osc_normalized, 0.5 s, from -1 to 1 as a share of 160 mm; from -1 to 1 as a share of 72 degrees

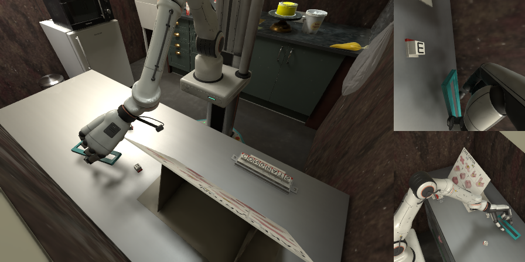R 745 -42 52, 23 -69 -69, 96 29 3, 30, tips 21 31 177, 21 101 178, 9 64 89, -15 61 79, -31 59 72. Base. Camera 869 496 585, -57 -40 -72, -58 81 1

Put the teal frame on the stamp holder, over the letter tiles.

[-0.228, 0.243, 0.314, 0.257, 0.021, -0.298, 0.78, -0.008, -0.004, 0.001, 0.000, 0.000, 0.000, 0.000, 0.000, 0.000, 0.000, 0.000, 0.000, 0.000, 0.000, 0.000, 0.000, 0.000, 0.000]
